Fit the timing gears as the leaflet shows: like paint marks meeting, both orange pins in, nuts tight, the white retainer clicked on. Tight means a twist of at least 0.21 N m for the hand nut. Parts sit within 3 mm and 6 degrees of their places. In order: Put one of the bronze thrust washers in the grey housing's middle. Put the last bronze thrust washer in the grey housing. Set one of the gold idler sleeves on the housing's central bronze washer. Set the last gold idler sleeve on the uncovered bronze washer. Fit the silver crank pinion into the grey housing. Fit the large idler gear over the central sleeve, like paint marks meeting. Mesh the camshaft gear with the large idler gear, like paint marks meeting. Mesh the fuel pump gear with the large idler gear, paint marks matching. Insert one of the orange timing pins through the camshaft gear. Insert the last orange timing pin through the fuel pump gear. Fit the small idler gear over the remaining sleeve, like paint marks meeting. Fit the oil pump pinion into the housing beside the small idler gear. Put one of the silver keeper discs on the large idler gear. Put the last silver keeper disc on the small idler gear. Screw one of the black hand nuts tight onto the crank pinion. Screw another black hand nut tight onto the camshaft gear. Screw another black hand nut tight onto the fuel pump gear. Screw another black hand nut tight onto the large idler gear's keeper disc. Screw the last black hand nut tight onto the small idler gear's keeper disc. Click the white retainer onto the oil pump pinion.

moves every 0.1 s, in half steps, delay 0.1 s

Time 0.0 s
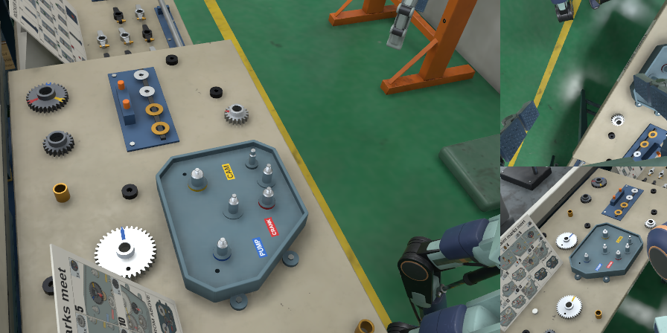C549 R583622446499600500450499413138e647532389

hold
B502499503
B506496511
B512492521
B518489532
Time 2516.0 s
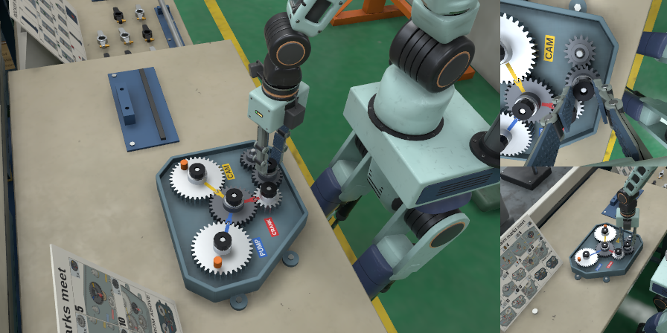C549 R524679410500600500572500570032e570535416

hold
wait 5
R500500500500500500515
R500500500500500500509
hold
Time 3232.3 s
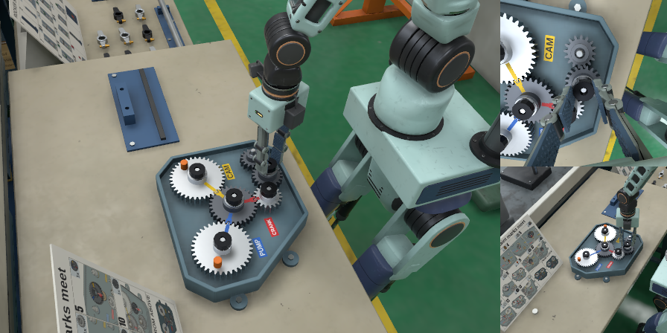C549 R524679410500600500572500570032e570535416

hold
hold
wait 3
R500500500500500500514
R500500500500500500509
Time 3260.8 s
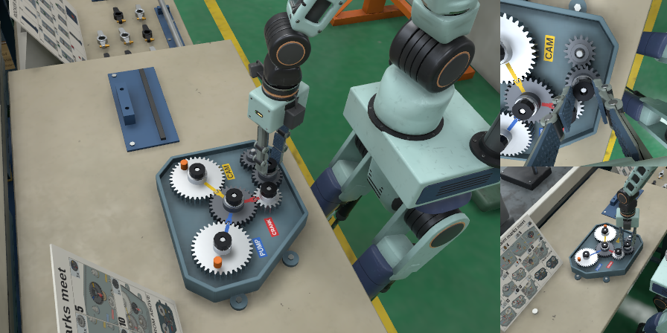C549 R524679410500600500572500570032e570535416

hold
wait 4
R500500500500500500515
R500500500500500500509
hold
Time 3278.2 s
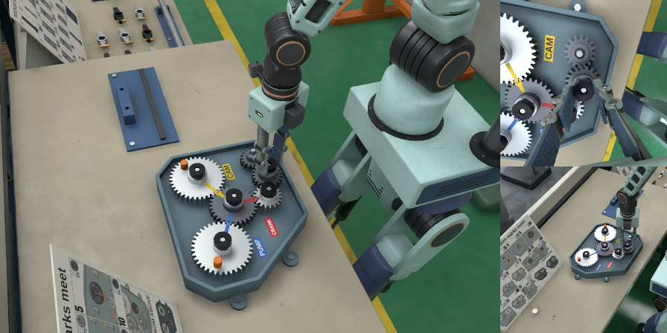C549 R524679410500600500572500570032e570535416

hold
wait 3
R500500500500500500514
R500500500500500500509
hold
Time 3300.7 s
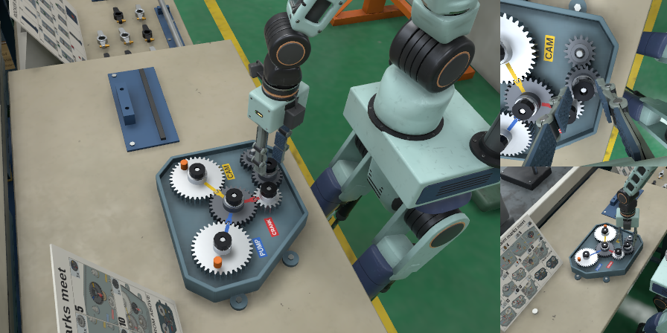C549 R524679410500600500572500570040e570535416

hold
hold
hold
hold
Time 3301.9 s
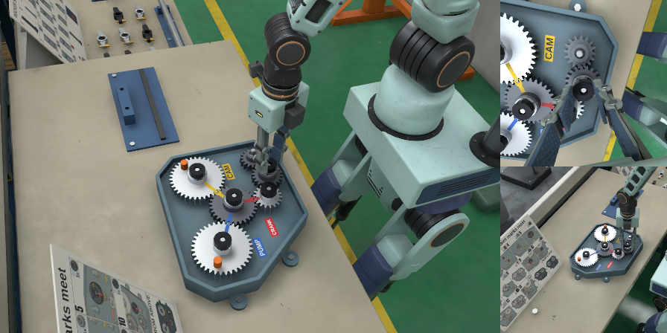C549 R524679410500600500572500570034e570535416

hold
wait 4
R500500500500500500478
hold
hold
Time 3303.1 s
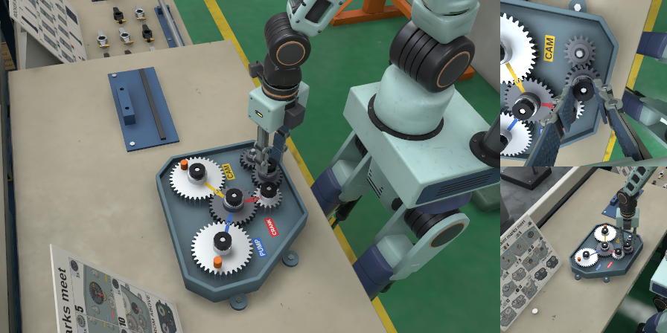C549 R524679410500600500572500570031e570535416

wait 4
R500500500500500500514
R500500500500500500509
hold
hold
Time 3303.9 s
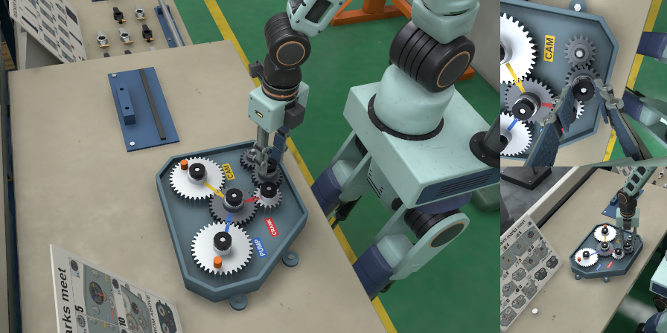C549 R524679410500600500572500570038e570535416

hold
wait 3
R500500500500500500478
hold
hold
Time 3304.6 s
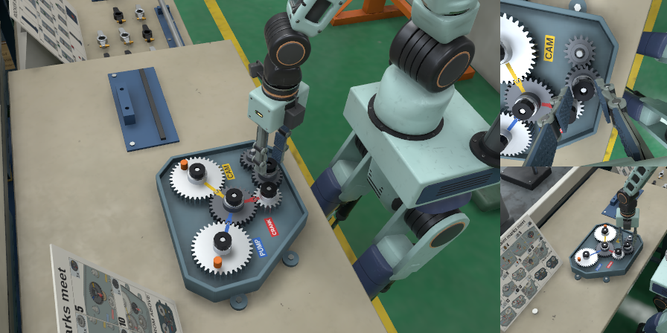C549 R524679410500600500572500570034e570535416

hold
hold
hold
hold
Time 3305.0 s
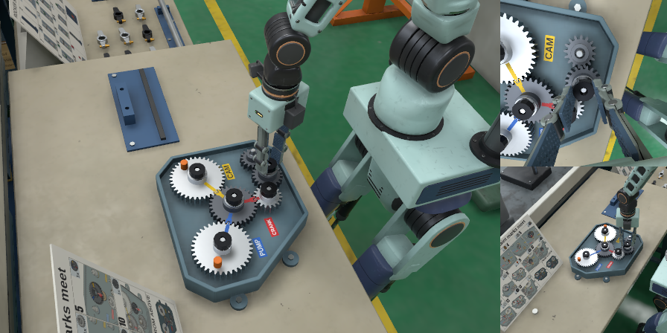C549 R524679410500600500572500570031e570535416

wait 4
R500500500500500500515
R500500500500500500509
hold
hold
hold
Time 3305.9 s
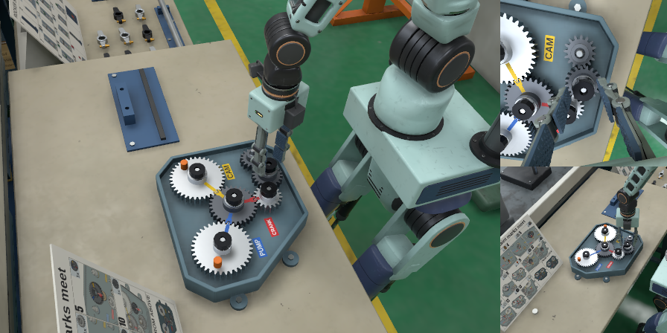C549 R524679410500600500572500570047e570535416

hold
hold
hold
hold
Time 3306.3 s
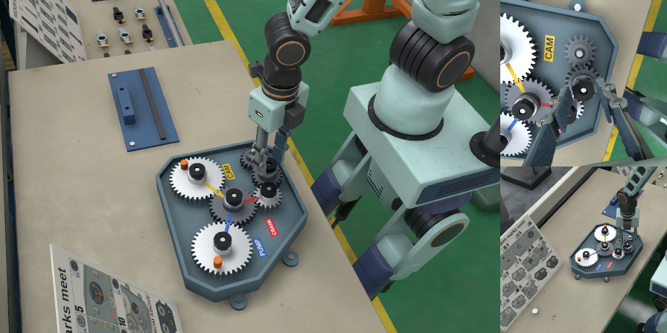C549 R524679410500600500572500570040e570535416

hold
hold
hold
R500500500500500500478
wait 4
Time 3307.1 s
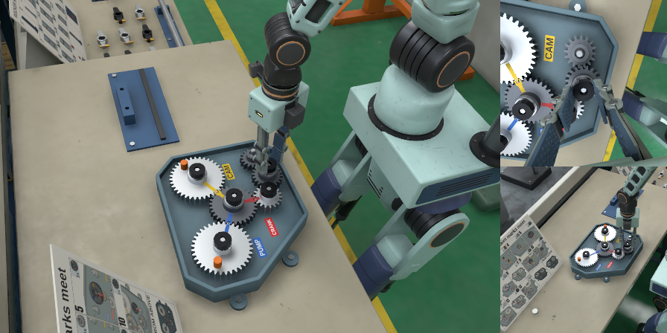C549 R524679410500600500572500570032e570535416

hold
hold
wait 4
R500500500500500500515
R500500500500500500509
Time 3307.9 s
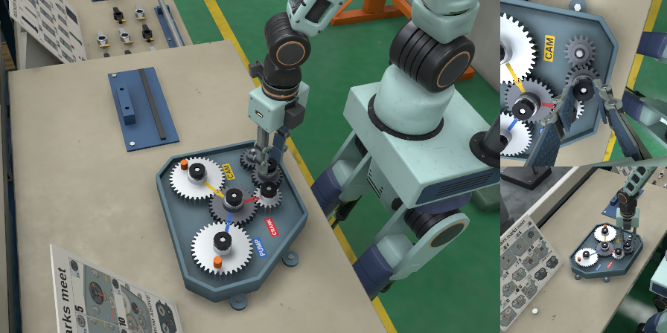C549 R524679410500600500572500570031e570535416

hold
hold
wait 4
R500500500500500500478
hold
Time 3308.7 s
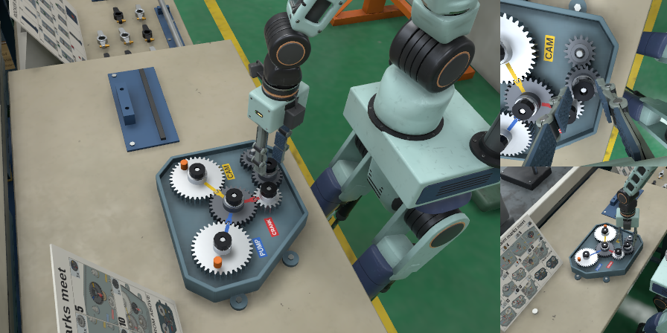C549 R524679410500600500572500570040e570535416

hold
hold
hold
hold
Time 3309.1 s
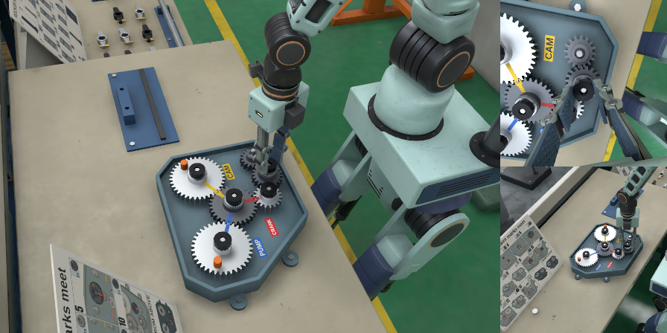C549 R524679410500600500572500570032e570535416

hold
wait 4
R500500500500500500515
R500500500500500500509
hold
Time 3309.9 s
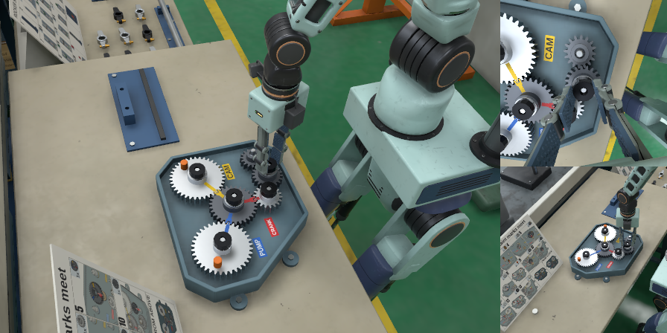C549 R524679410500600500572500570033e570535416

hold
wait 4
R500500500500500500478
hold
hold
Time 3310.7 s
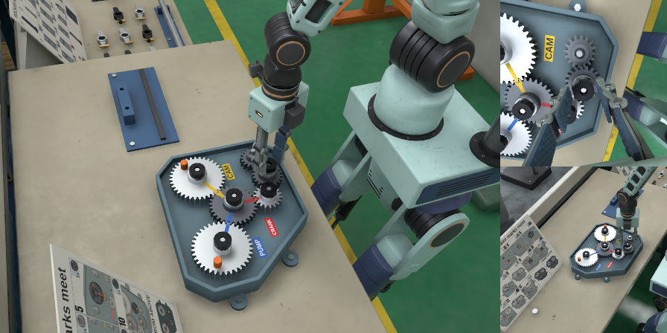C549 R524679410500600500572500570039e570535416

hold
hold
hold
hold
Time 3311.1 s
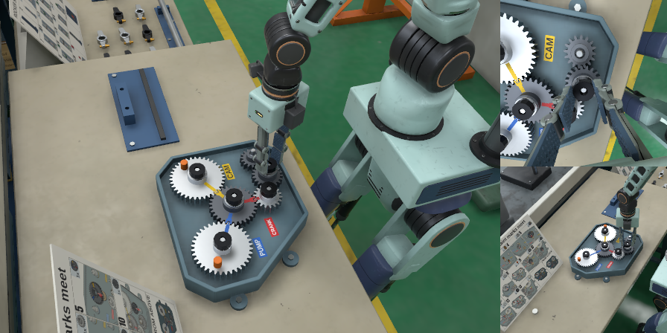C549 R524679410500600500572500570031e570535416

hold
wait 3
R500500500500500500514
R500500500500500500509
hold
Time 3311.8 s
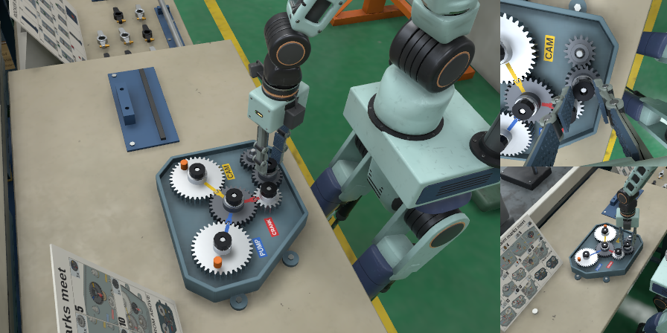C549 R524679410500600500572500570038e570535416

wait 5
R500500500500500500478
hold
hold
hold
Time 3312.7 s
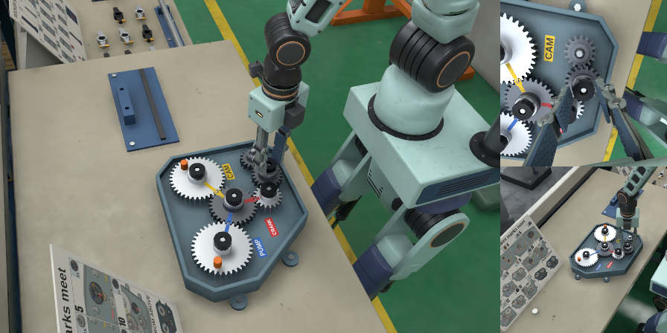C549 R524679410500600500572500570034e570535416

hold
hold
hold
hold
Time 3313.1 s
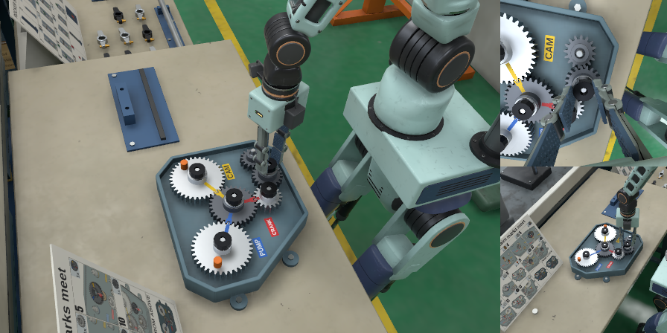C549 R524679410500600500572500570031e570535416

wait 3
R500500500500500500514
R500500500500500500509
hold
hold
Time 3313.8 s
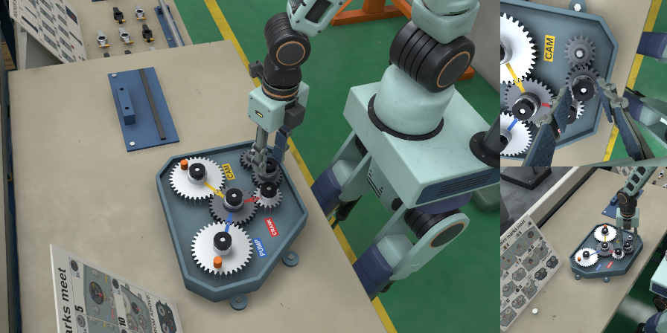C549 R524679410500600500572500570040e570535416

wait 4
R500500500500500500478
hold
hold
hold
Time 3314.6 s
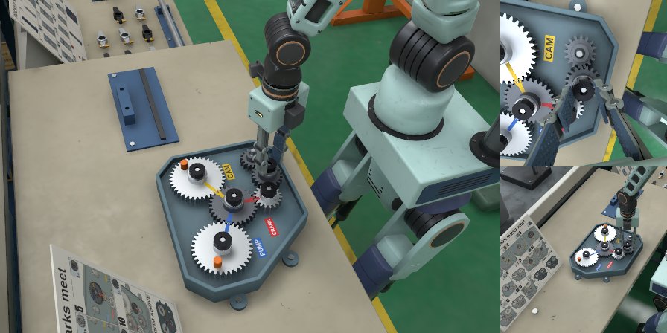C549 R524679410500600500572500570032e570535416

hold
hold
hold
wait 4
R500500500500500500515
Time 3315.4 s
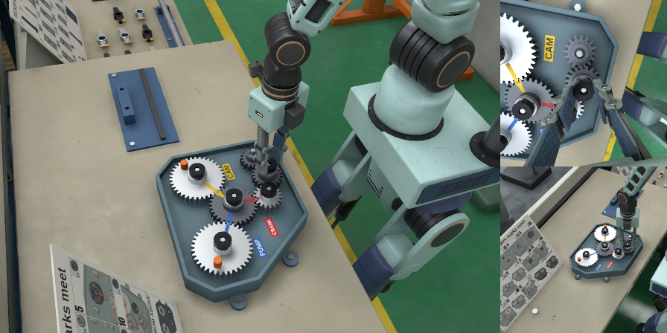C549 R524679410500600500572500570031e570535416

R500500500500500500509
hold
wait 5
R500500500500500500478
hold
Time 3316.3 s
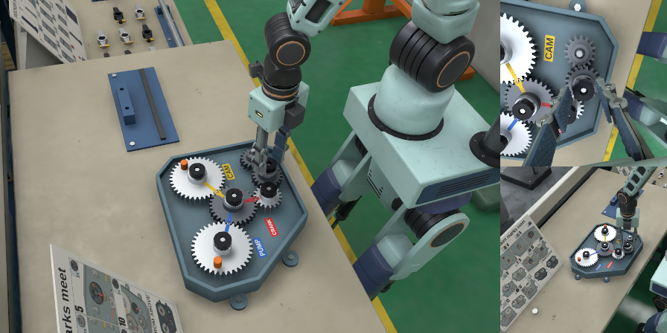C549 R524679410500600500572500570040e570535416

hold
hold
hold
hold
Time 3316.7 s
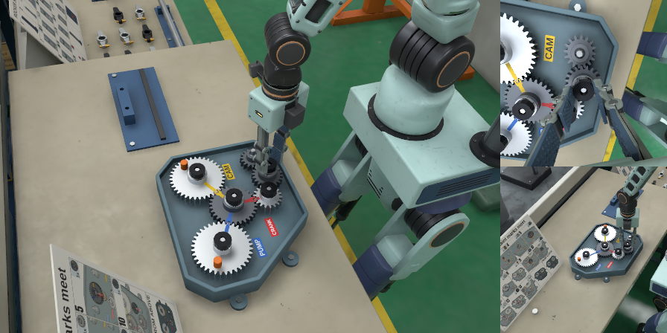C549 R524679410500600500572500570032e570535416

hold
hold
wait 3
R500500500500500500515
R500500500500500500509
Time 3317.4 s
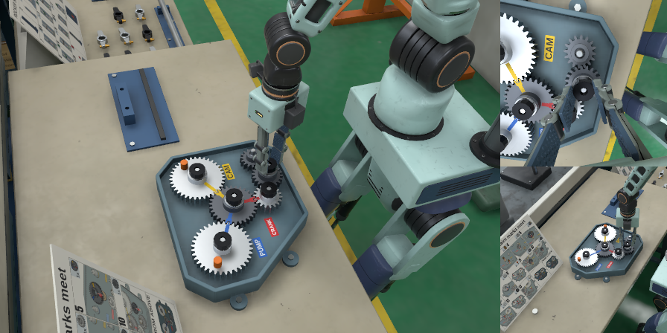C549 R524679410500600500572500570032e570535416

hold
hold
hold
hold
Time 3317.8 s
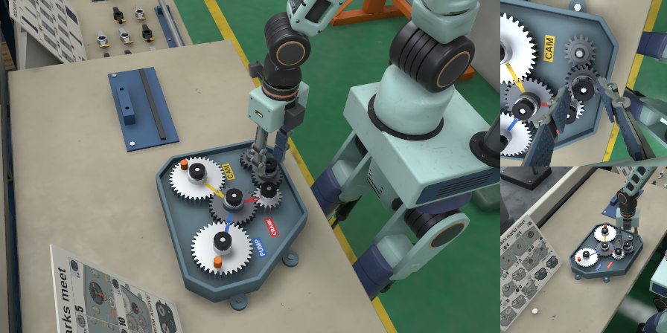C549 R524679410500600500572500570042e570535416

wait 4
R500500500500500500478
hold
hold
hold
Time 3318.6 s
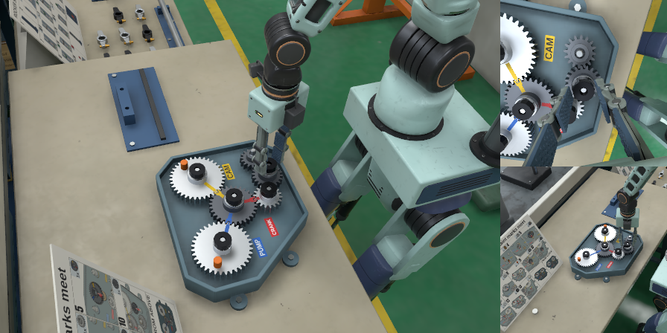C549 R524679410500600500572500570034e570535416

hold
hold
hold
hold
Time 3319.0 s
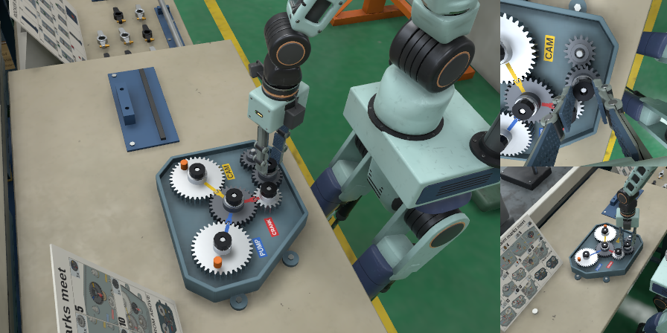C549 R524679410500600500572500570031e570535416

hold
hold
hold
R500500500500500500514
R500500500500500500509
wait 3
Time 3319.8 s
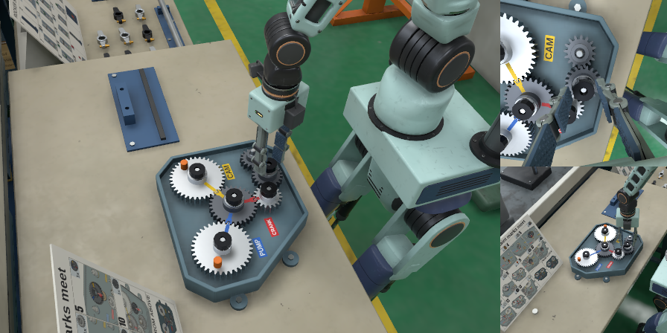C549 R524679410500600500572500570040e570535416

hold
hold
hold
R500500500500500500478
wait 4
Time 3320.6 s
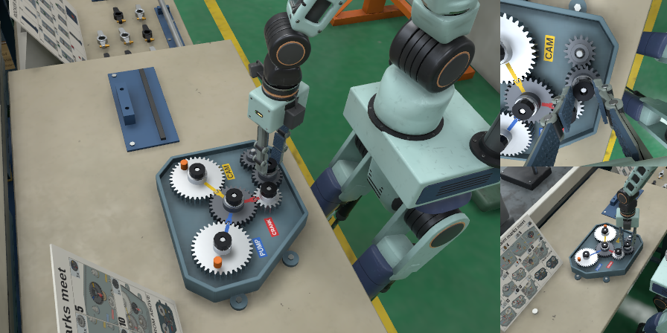C549 R524679410500600500572500570032e570535416

hold
hold
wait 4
R500500500500500500515
R500500500500500500509
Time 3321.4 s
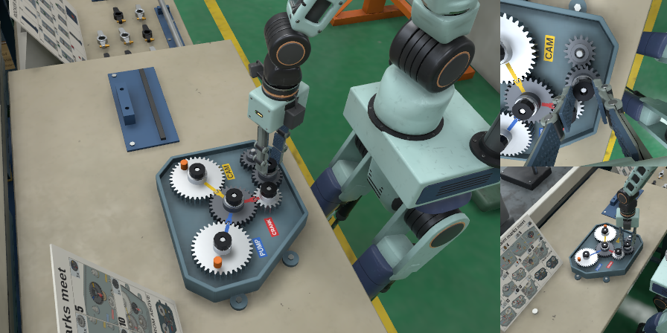C549 R524679410500600500572500570031e570535416

hold
hold
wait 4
R500500500500500500478
hold
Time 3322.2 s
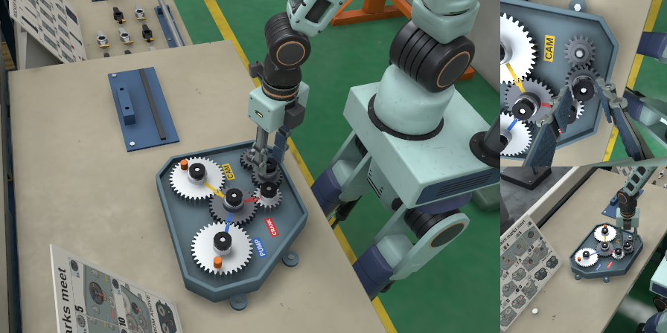C549 R524679410500600500572500570041e570535416

hold
hold
hold
hold
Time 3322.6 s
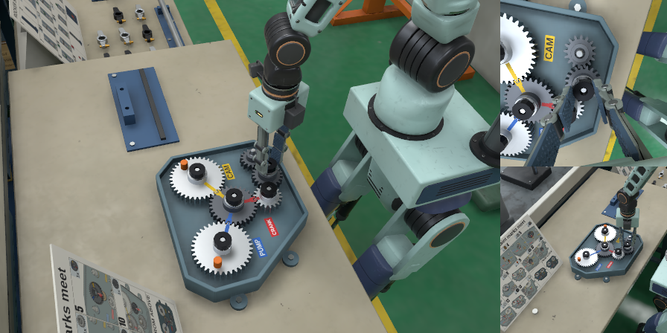C549 R524679410500600500572500570032e570535416

hold
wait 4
R500500500500500500515
R500500500500500500509
hold
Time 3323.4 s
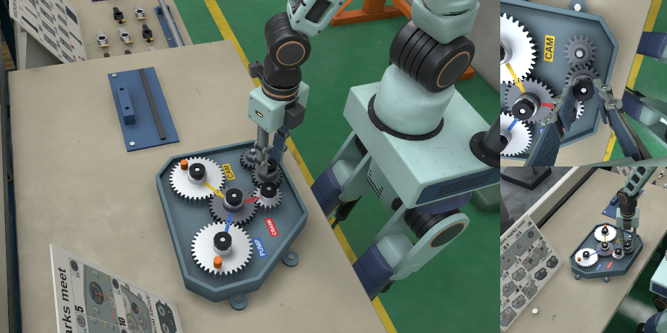C549 R524679410500600500572500570033e570535416

hold
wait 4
R500500500500500500478
hold
hold
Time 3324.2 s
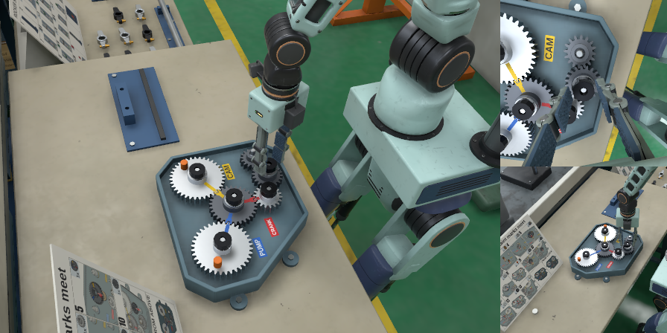C549 R524679410500600500572500570038e570535416

hold
hold
hold
hold
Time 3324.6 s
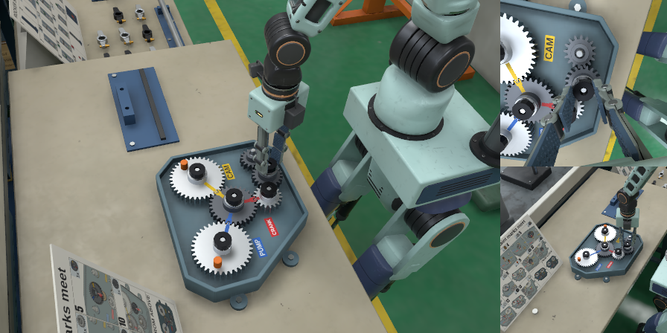C549 R524679410500600500572500570031e570535416

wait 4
R500500500500500500515
R500500500500500500509
hold
hold
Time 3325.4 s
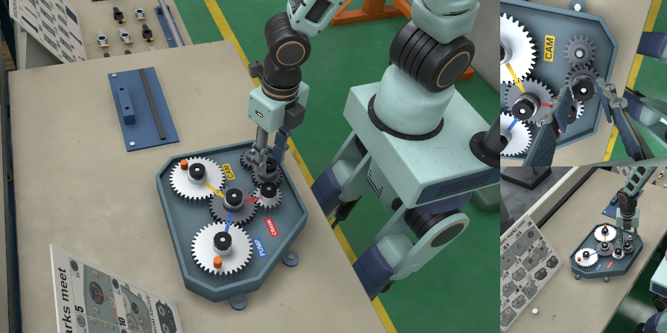C549 R524679410500600500572500570040e570535416

hold
hold
hold
hold
R500500500500500500478
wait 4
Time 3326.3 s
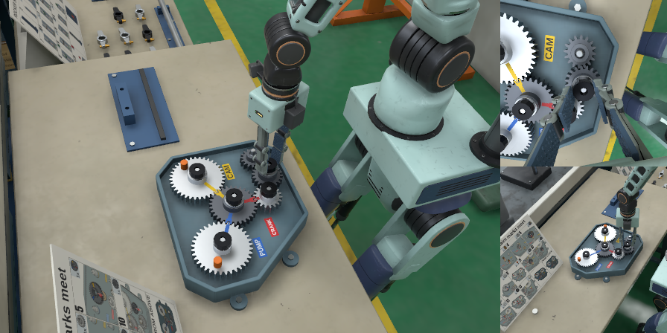C549 R524679410500600500572500570032e570535416

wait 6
R500500500500500500515
R500500500500500500509
hold
hold
hold
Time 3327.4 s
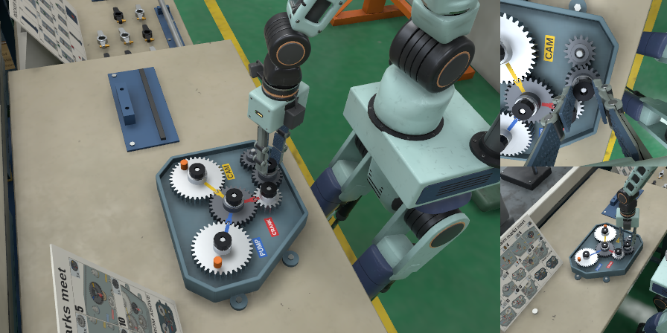C549 R524679410500600500572500570031e570535416

hold
hold
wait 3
R500500500500500500478
hold
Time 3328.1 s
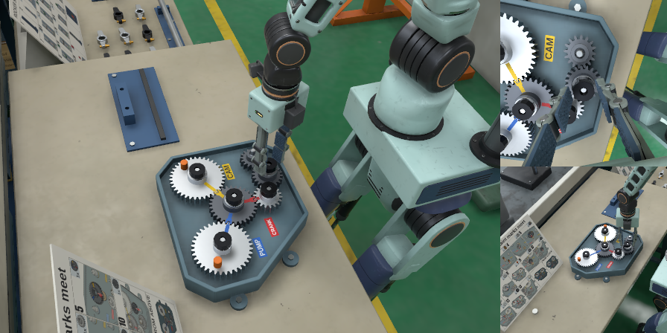C549 R524679410500600500572500570041e570535416

hold
hold
hold
hold
